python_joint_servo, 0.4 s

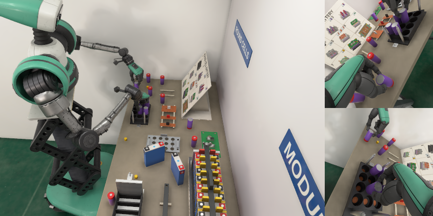R joints 22 17 -41 105 35 -71 -15, 414 30 876, 1 0 -100, 50 87 1, 14, tips 14 26 124, 15 65 125, 7 45 62, -10 43 56, -22 42 51. L joints 1 61 -15 105 77 -51 -33, 424 298 864, 0 0 -100, -71 71 0, 16, tips 15 -23 125, 15 -65 126, 6 -43 74, -10 -40 66, -21 -39 60. Torso joints 337. Base. Camera 322 -1040 1785, 16 74 -65, 98 -20 1
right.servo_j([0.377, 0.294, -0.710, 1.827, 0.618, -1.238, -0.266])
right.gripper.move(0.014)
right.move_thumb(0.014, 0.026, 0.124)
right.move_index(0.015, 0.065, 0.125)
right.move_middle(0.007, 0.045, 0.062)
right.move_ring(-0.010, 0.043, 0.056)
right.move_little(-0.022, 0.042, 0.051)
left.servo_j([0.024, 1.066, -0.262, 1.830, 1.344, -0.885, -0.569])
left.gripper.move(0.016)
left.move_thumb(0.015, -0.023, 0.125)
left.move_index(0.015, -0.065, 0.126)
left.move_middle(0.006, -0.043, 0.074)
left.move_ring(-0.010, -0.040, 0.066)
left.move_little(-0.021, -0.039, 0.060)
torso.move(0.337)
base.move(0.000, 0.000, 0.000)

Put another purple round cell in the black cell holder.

right.servo_j([0.371, 0.295, -0.712, 1.823, 0.615, -1.228, -0.269])
right.gripper.move(0.000)
right.move_thumb(0.016, 0.044, 0.119)
right.move_index(0.017, 0.047, 0.120)
right.move_little(-0.021, 0.041, 0.051)
left.servo_j([0.022, 1.067, -0.261, 1.831, 1.344, -0.884, -0.568])
left.gripper.move(0.000)
left.move_thumb(0.017, -0.042, 0.120)
left.move_index(0.018, -0.047, 0.120)
left.move_middle(0.006, -0.043, 0.071)
left.move_ring(-0.010, -0.040, 0.062)
left.move_little(-0.020, -0.039, 0.056)
